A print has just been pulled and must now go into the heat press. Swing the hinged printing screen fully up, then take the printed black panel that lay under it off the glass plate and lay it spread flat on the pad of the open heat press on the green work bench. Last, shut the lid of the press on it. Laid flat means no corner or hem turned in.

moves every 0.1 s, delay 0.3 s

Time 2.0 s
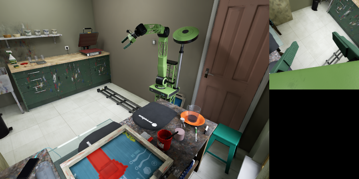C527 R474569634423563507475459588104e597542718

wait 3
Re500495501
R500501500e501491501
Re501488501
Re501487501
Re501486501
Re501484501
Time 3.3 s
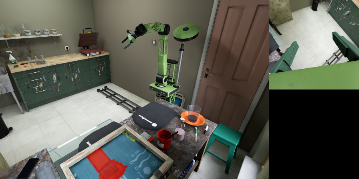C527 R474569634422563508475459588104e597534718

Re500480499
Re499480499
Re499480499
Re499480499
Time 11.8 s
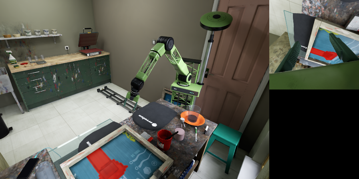C527 R491693511470594486591524465083e573559579

R485539492489515497497
R486541492490514497500
R487539493491513497500
R490529496493510498500
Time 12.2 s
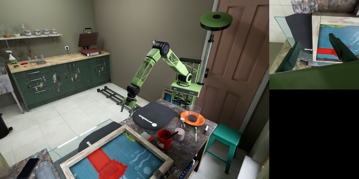C527 R484706507471594479583514446083e566568576

R493519497495506499500
R497509498
hold
R501499500500500500500
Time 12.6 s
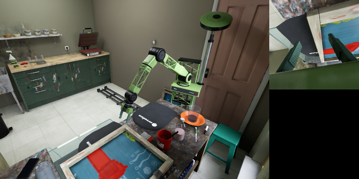C527 R479722505471592473571502430080e558580573

hold
R500501500500500500495
R498505497
R496512494500500500493
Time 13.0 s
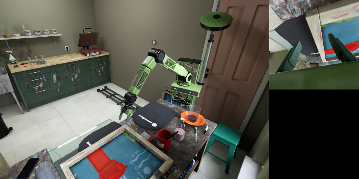C527 R478724504470591472569500428080e557581573

R494522489
R492528486500500500496
R491530486
R491529488500500500497
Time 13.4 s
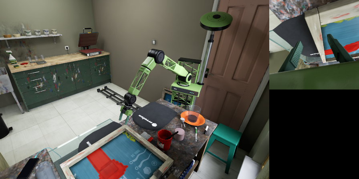C527 R477728502471591472569500428069e555587570

R492526491
R494523493
R496516495
R497510497
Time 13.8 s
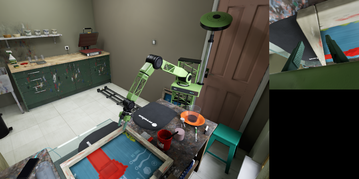C527 R474739497471591472569500428062e551596566

hold
R499501500
R500499500500500500463
R500500500
